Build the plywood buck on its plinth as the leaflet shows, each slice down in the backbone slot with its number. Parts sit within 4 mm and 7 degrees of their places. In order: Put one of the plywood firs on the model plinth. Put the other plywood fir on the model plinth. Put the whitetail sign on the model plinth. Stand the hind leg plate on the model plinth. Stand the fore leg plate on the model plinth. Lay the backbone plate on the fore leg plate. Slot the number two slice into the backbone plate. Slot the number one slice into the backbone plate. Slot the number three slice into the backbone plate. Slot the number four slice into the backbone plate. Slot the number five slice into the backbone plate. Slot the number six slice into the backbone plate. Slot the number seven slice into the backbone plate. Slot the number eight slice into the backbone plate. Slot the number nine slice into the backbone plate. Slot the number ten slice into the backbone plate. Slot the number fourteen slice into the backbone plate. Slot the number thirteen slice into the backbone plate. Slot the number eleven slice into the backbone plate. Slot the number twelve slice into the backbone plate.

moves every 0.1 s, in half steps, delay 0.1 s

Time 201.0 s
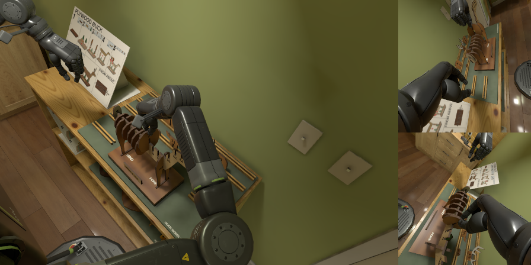C550 R483644367499600500432499574000t516536625i516552626m506545564r490542557l479541552e526613280 L417638411500600500401500516005t515468625i516439625m506457574r490460566l478461560e322612397

R503516497499492504500e499508502
R501520498
R499522496
R499522496
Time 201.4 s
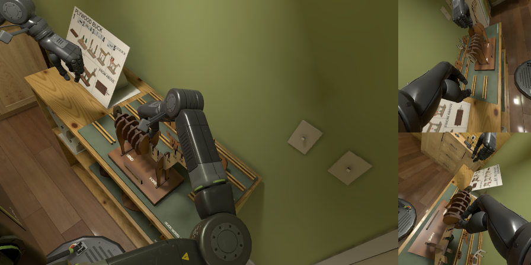C550 R484648367496600499429498570000t516536625i516552626m506545564r490542557l479541552e526615280 L417638411500600500401500516005t515468625i516439625m506457574r490460566l478461560e322611397

R501522498
R501522498
R501518496
R499514496t501508498i501498499
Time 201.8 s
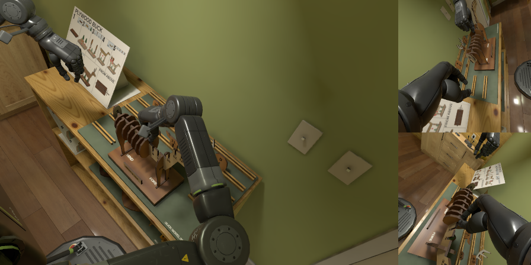C550 R484653368496600499429498570000t516536625i516552626m506545564r490542557l479541552e526618280 L417638411500600500401500516005t515468625i516439625m506457574r490460566l478461560e322611397

Rt500503499i500499500
Rt500499500i500501500
Rt500499500i499501501
R501498498t500498500i499502501
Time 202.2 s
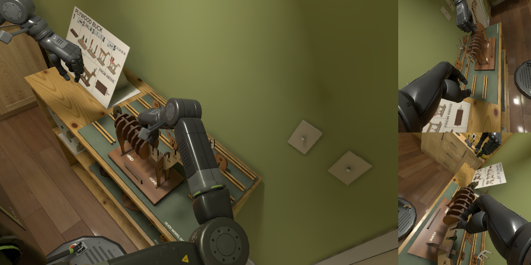C550 R484654367496600500429498570000t515534625i517553626m506545564r490542557l479541552e526619279 L417638411500600500401500516005t515468625i516439625m506457574r490460566l478461560e322611397

Rt501498500i500503501
Rt500495500i499507500m500500502r500499501l500499501
Rt500498499m500499505r500500503
Rt499501499i499505499m500499504r500500504l500498505
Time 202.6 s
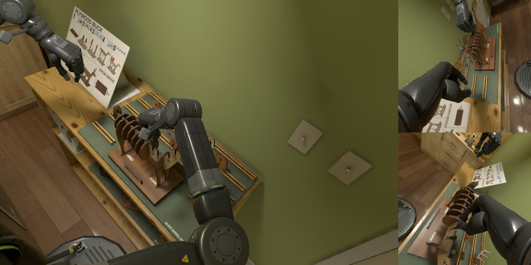C550 R484654367496600500429498570005t516531625i516557626m506545565r490542558l479541553e526619279 L417638411500600500401500515005t515468625i516439625m506457574r490460566l478461560e322611397

Rm500500502r500499503
Rt500502500m500500502r500500502
Rm500500502r500500502l500500503
Rm500500502
Rm500500502r499500502
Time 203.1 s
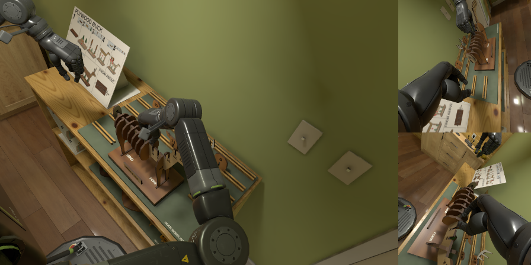C550 R484654367496600500429498570004t515533624i515561626m507544570r490542563l478539558e526619279 L417638411500600500401500516005t515468625i516439625m506457574r490460566l478461560e322611397

Ri500499500m500500502
R499494496t500499500i500501500m500500502r500500502 L503498497500498500500
R500476492500502500500m500500502r500499501 L521500500500494500500
R502458480500504500500i500501500r500499501 L543504504500488500500
R507450454500510500500r500499501 L564512510500480500500
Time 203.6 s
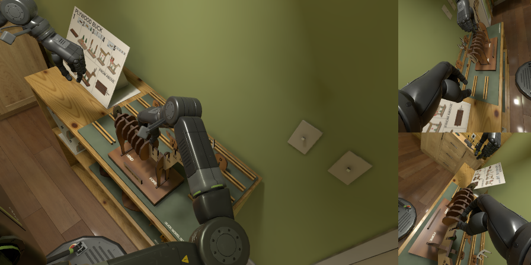C550 R483651367496600500430498571005t515532624i515562626m507544573r490541565l478539559e526618279 L419639411500600499401500512005t515468625i516439625m506457574r490460566l478461560e323612398

R513454427500514500500e520470429 L577520512500476500500
R521460406499518498500 L590526512502472499500
R527464398499520498500 L596530513502470499500
R534468393500520500500 L598536514502470499500e582510529
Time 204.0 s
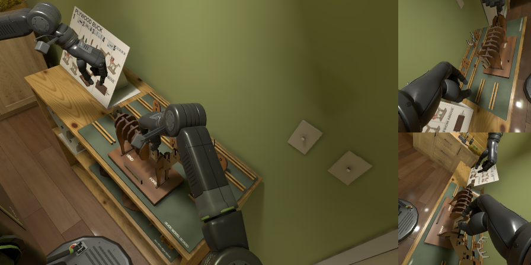C550 R487642351497600500438498578006t515532624i515562626m507544574r490540566l478539559e530613266 L436644414500600499400500494005t515468625i516439625m506457574r490460566l478461560e335614405

R541472395498518501500 L599538516502468499500e583506525
R546476398498518499500 L597538516502468499500e592514520
R551478401499520498500 L597540516502468499500e595516515
R559480407499520498500 L595540515502468499500
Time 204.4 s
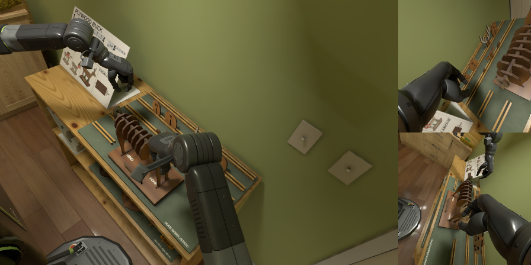C550 R496637330498600500450499586006t515532624i515562626m507544574r490540566l478539559e530611241 L457652418499600499404499472005t515468625i516439625m506457574r490460566l478461560e354616411

R566482409498520501500 L595542517502468499500
R572486415498518501500 L593544516502468499500
R576488420498518499500 L591546518501468498500
R582492427499520498500 L591548516501468498500
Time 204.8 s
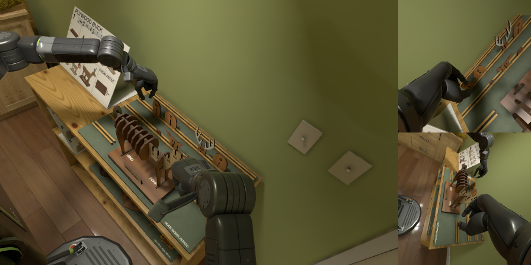C550 R511634311499600501463499593006t515532624i515562626m507544574r490540566l478539559e524611219 L478661422499600499413499451005t515468625i516439625m506457574r490460566l478461560e375620411

R585496436499520498500 L584550516502470499500
R580504448498518499500 L573548513504474499500
R569510460498514499500 L558546514502476499500
R549516477499510498500 L538542509502480499500
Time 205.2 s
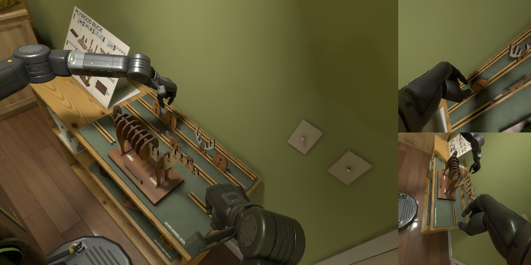C550 R529634299499600500476500597006t515532624i515562626m507544574r490540566l478539559e517611207 L495672425500600499425499434005t515468625i516439625m506457574r490460566l478461560e395625407

R529518487499508498500 L521534506502486499500e533508484
R511512495 L507518504
R501504498499502498500
hold
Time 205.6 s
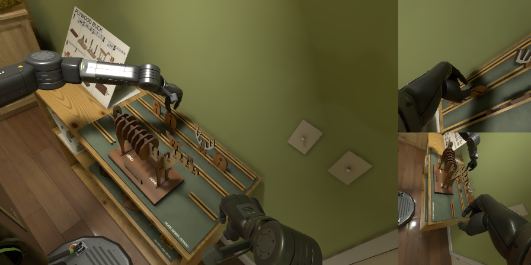C550 R536638296500600500480500598006t515532624i515562626m507544574r490540566l478539559e515611205 L500678426500600500430499428005t515468625i516439625m506457574r490460566l478461560e403627403

hold
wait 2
R495496504 L496498501
L494498502
hold
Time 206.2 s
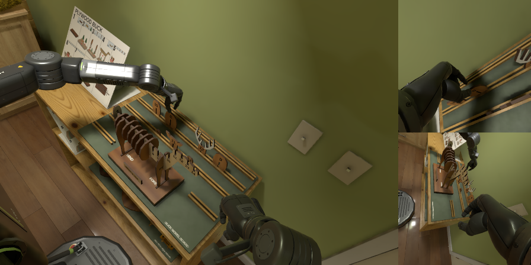C550 R536638296500600500481500598006t515532624i515562626m507544574r490540566l478539559e515611205 L500678426500600500430500428005t515468625i516439625m506457574r490460566l478461560e403627403

hold
hold
L496512499500498500500
L496526499
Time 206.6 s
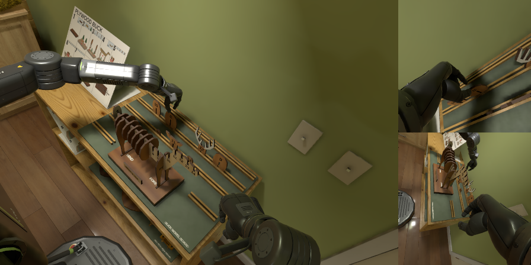C550 R535638296500600500481500598006t515532624i515562626m507544574r490540566l478539559e516611205 L500678426500600500430500428005t515468625i516439625m506457574r490460566l478461560e402627403

L496530499
L496524499499500498500
L496514499
hold
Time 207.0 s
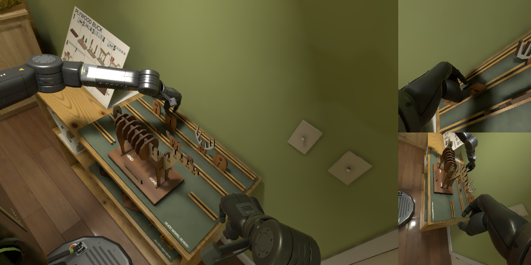C550 R535638296500600500481500598006t515532624i515562626m507544574r490540566l478539559e516611205 L499684426500600500431500428005t515468625i516439625m506457574r490460566l478461560e402630402

hold
Lt500496500i500502500
Lt499494500i500505500
Lt499494499
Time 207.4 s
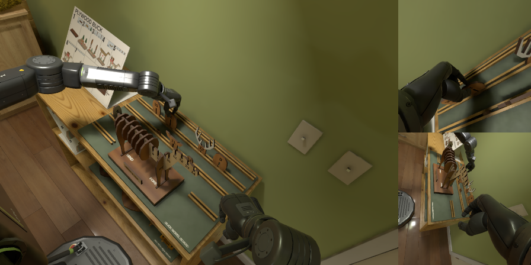C550 R535638296500600500481500598006t515532624i515562626m507544574r490540566l478539559e516611205 L499685426500600499431500428002t515466625i516440625m506457574r490460566l478461560e402630402

Lt500494500i501505500
Lt500495500i500505500
Lt501497499i501504499
Lt501493497i501508497m500500497r500500497l501500497
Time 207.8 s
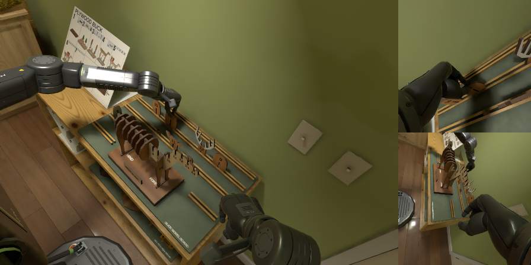C550 R535638296500600500481500598006t515532624i515562626m507544574r490540566l478539559e516611205 L499684426500600499431500428000t515461625i516444626m506457574r490460566l478461560e402630402

hold
Lt500490497i501509497m500500497r500500497
Lm500500497r500500497l501500497
Lm500500497
Lt501491497m500500497r500500497
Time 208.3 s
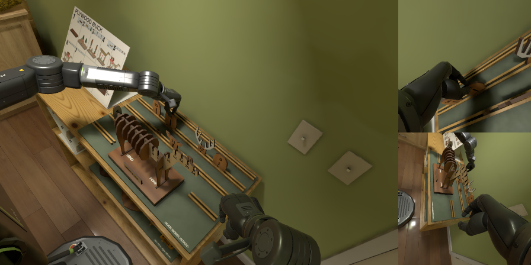C550 R535638296500600500481500598006t515532624i515562626m507544574r490540566l478539559e516611205 L499685426500600499431500428000t515461625i516445626m506456570r490460562l479461556e402630402

Lm500500497l500499498
L498494501
L498476501m500500497r500499498
L498454499500502500500
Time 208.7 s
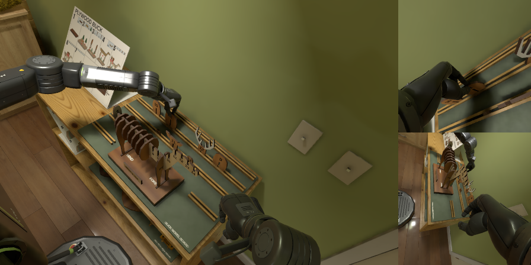C550 R535638296500600500481500598006t515532624i515562626m507544574r490540566l478539559e516611205 L499684426500600499431500428000t515461624i516444626m506456567r490460559l479460553e402630402

L496436493500514500500m500499498r500499499l500499499
L493426485499528498500
L491424476499536498500e476468516
L491426465499540498500r499499499e475466514
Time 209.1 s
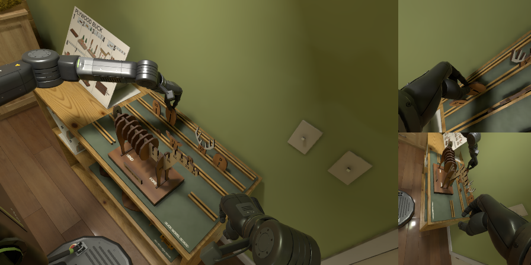C550 R535638296500600500481500598006t515532624i515562626m507544574r490540566l478539559e516611205 L499673424501600499424500435000t515461624i516444626m506455564r490459558l479459552e400626404

L489428457499540498500
L490432453499538498500
L489434449499538498500
L488438445499538498500
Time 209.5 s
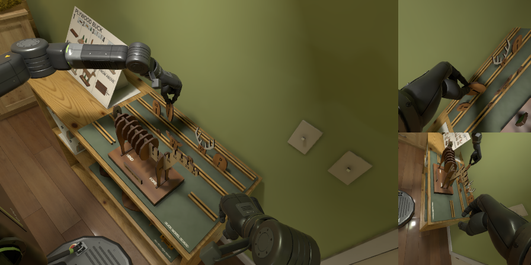C550 R535638296500600500481500598006t515532624i515562626m507544574r490540566l478539559e516611205 L498658416502600499409502459000t515461624i516444626m506455564r490458557l478459552e395619407

L486440441498538499500
L486442441498540499500
L486446440499538498500
L485448438499538498500
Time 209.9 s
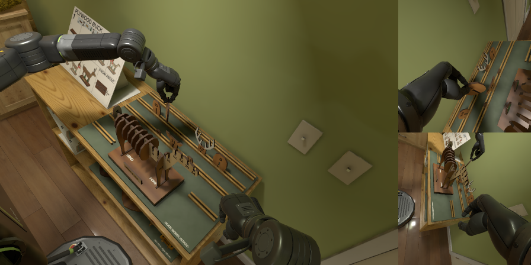C550 R535638296500600500481500598006t515532624i515562626m507544574r490540566l478539559e516611205 L495645404503600498401502487000t515461624i516444626m506455564r490458557l478459552e393616408

L485450436499538498500
L487450435499538498500e506480498
L485456431498538501500
L485458429498538501500
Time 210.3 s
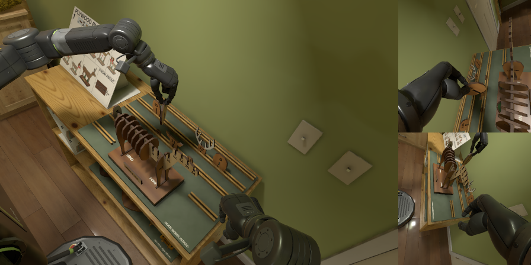C550 R535638296500600500481500598006t515532624i515562626m507544574r490540566l478539559e516611205 L493635390504600498401504515000t515461624i516444626m506455564r490458557l478459552e394612408

L484462427499540498500
L484468427499538498500
L484480426499538498500
L484496434499534498500
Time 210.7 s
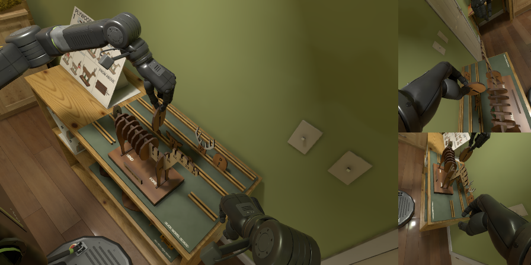C550 R535638296500600500481500598006t515532624i515562626m507544574r490540566l478539559e516611205 L490628375504600497409505542000t515461624i516444626m506455564r490458557l478459552e398610407

L486514448498530499500
L490526467498524499500
L493526485500516500500
L496518495500510500500
